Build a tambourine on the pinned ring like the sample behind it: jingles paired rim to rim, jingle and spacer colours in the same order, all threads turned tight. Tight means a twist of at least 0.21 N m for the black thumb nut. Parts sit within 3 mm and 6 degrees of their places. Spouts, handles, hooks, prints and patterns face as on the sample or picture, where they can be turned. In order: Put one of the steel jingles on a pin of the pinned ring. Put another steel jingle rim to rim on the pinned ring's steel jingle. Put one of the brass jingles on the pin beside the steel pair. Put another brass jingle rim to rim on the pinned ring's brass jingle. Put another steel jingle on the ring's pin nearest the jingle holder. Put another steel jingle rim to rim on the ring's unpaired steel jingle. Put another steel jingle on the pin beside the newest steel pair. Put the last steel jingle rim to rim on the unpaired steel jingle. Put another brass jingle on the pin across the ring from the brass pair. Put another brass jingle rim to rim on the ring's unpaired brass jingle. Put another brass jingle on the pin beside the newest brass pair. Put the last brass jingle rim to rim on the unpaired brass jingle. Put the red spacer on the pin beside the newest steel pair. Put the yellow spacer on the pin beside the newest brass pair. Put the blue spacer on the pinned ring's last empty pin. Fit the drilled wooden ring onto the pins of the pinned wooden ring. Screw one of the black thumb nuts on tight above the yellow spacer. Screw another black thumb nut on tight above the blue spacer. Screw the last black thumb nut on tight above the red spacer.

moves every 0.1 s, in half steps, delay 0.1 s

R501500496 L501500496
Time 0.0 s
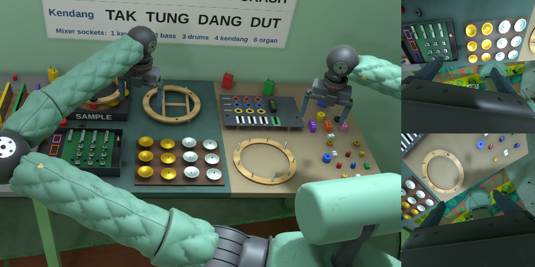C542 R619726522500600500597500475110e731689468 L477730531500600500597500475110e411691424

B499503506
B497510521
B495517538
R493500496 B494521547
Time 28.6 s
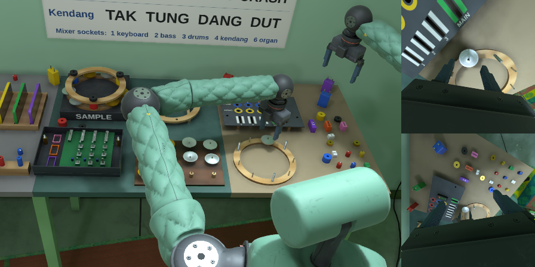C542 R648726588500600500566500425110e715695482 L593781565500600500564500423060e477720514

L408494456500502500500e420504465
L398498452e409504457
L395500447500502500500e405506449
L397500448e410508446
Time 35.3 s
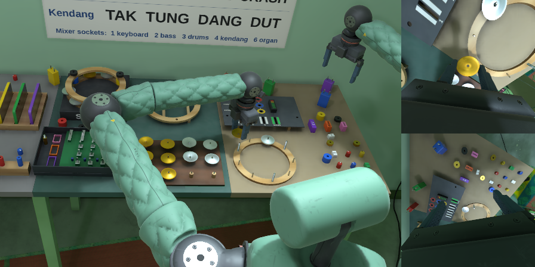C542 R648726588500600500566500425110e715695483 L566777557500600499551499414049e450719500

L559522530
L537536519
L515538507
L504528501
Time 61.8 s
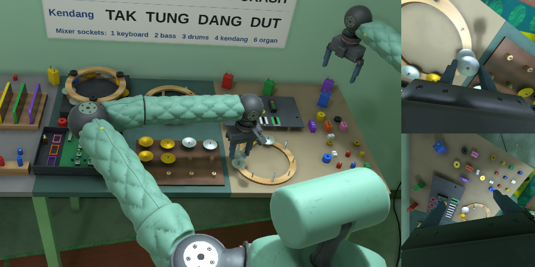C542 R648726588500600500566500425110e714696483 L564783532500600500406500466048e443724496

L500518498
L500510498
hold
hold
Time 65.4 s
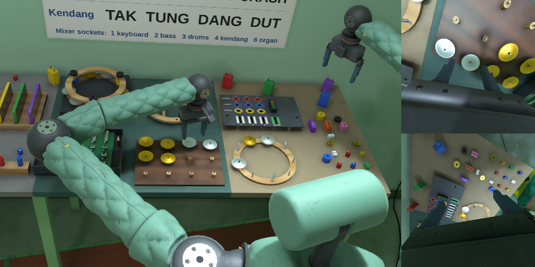C542 R648726588500600500566500425110e714696483 L521778549501600500406500466060e420725474

L494522501e506510508
L500516498e508510510
L503508497e508508510
L503504497e510500510
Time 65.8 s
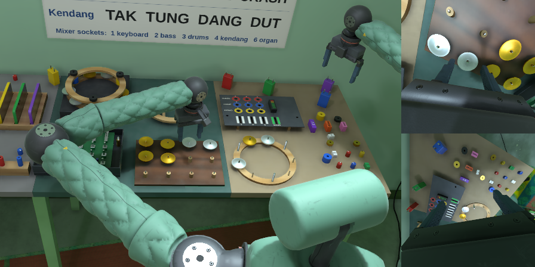C542 R648726588500600500566500425110e714696483 L519782550500600500406500466060e418727473

Le506500508
hold
L500500498
L500504498
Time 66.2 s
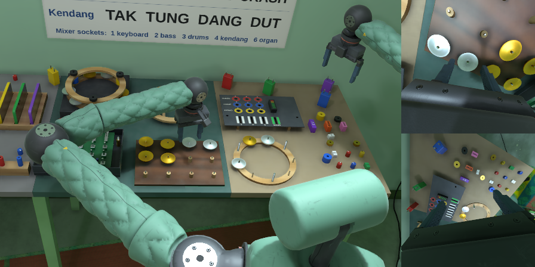C542 R647726588500600500566500425110e714696483 L519783550500600500406500466060e418727473

L500512498
L502520499
L502524499
L502520499
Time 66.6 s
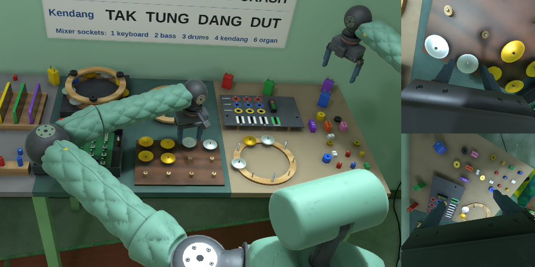C542 R648726588500600500566500425110e714696483 L519786550500600500406500466060e418728473

L501512496
L501504496
hold
L502500499500500500484
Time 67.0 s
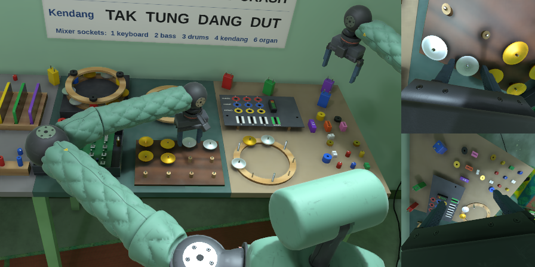C542 R648726588500600500566500425110e714696483 L519788550500600500406500466060e418729473

hold
hold
hold
L500498498
L500484498500500500494
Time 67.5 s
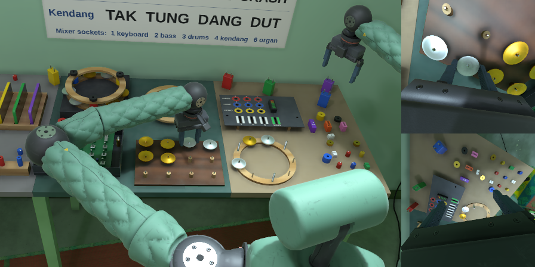C542 R648726588500600500566500425110e714696483 L519788550500600500406500466048e418729473

L503466497
L514452491
L529450482
L555466467e528478529
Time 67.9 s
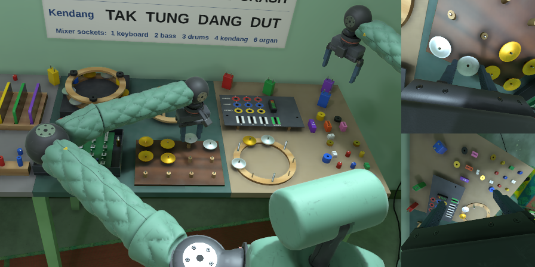C542 R647726588500600500566500425110e714696483 L521780549500600500406500466048e419727473

L578486456
L595496446
L600498441
L600500441e555494554
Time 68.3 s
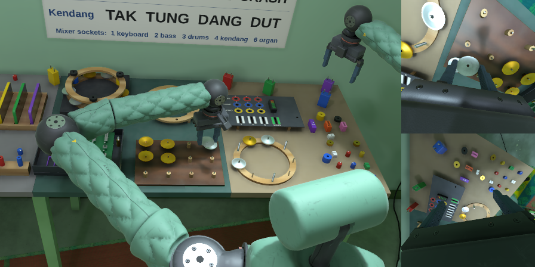C542 R648726588500600500566500425110e714696483 L537777540500600500406500466048e424724479

L602502441e559488555
L602500441e565486556
L600502441
L593502444
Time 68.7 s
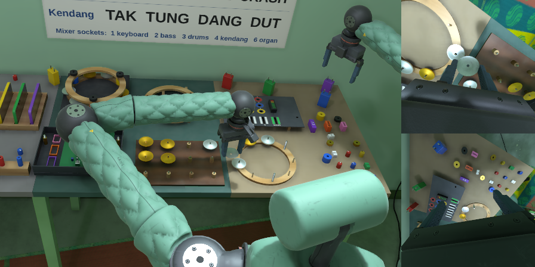C542 R648726588500600500566500425110e714696483 L558777528500600500406500466048e436721490

L586508448
L564520461
L543534475e541514528
L522538487500500500500e523512516
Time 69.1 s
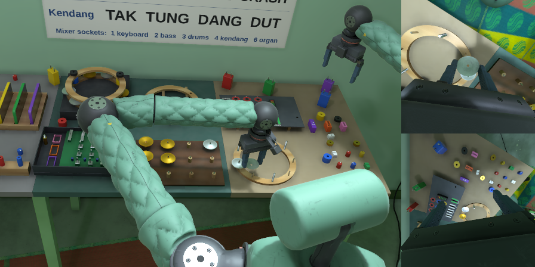C542 R648726588500600500566500425110e714696483 L574780519500600500406500466048e448721499

L506530493
L500520498
L500508500
hold
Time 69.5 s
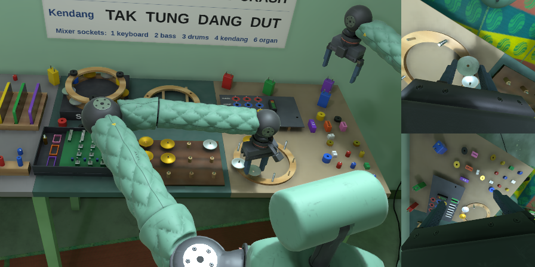C542 R648726588500600500566500425110e714697483 L575785518500600500406500466048e451723501

L500502498
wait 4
L499500498
hold
hold
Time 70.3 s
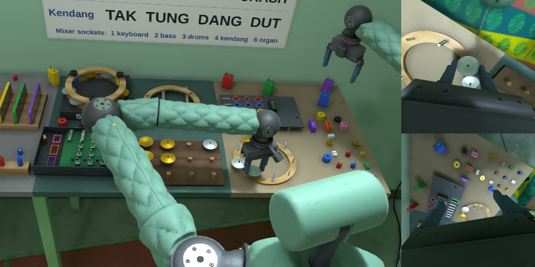C542 R648726588500600500566500425110e714697483 L575786518500600500406500466048e451724501

hold
L500504498
L500508498
L500510498
L500510498
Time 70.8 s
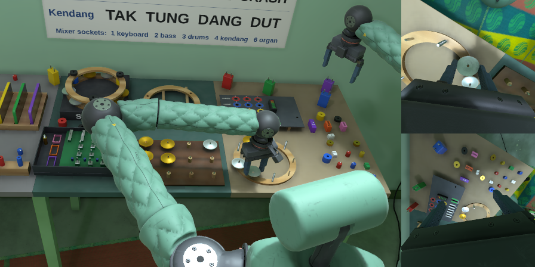C542 R648726588500600500566500425110e714697483 L575786518500600500406500466048e451724501

L500512498
L500512498
L500512498
L500510498
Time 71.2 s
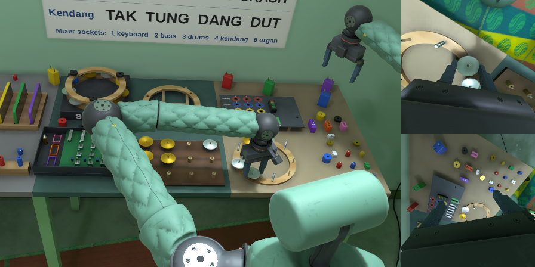C542 R648726588500600500566500425110e714697483 L575789518500600500406500466048e451725501

L500512498
L500512498
L500512498
L500510498
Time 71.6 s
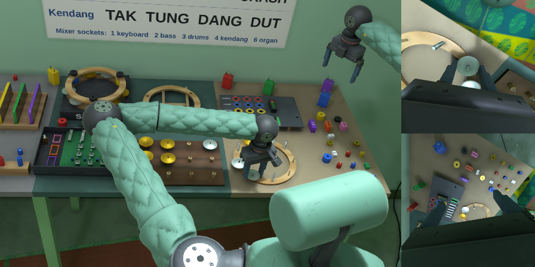C542 R648726588500600500566500425110e714697483 L575791518500600500406500466048e451726502

L500508498500500500511
hold
hold
hold
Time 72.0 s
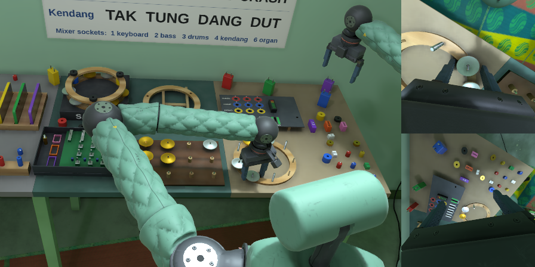C542 R648726588500600500566500425110e714697483 L576792518500600500406500466059e451727502

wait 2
L499484498
L498466500
L493444504
L485436513e492470492
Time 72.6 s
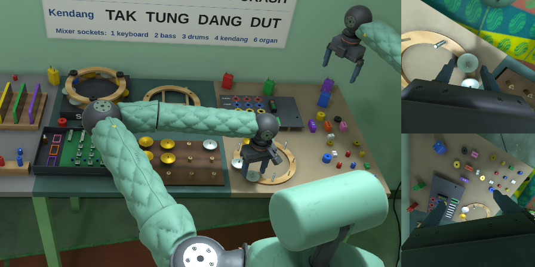C542 R648726588500600500566500425110e714697483 L575787518500600500406500466059e451726501

L464448531e475474482
L444470549e465492475
L426490563e456508469
L417496573e456508467
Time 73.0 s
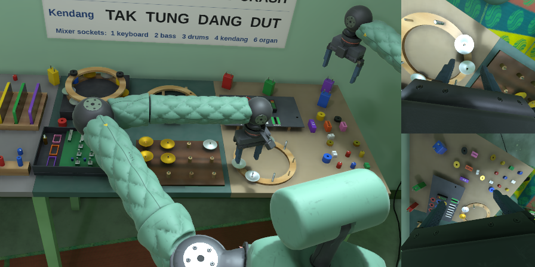C542 R648726588500600500566500425110e714696483 L567778526500600500406500466059e445721497

L415500573e458510468
L418500571e464510471
L422500570e472506477
L430502564
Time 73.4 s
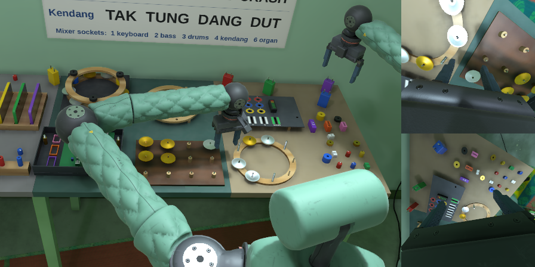C542 R648726588500600500566500425110e714696483 L549778542500600500406500466059e435723490

L446514549
L464528531
L482532514
L495528505
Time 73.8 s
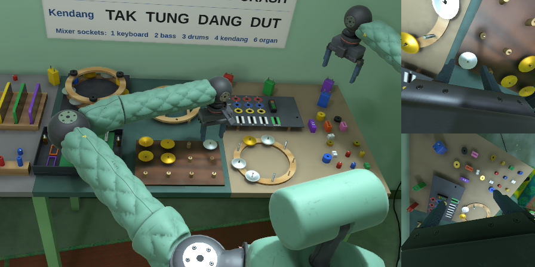C542 R648726588500600500566500425110e714696483 L539782551500600500406500466059e431725486

L500518498
L503510497
hold
hold
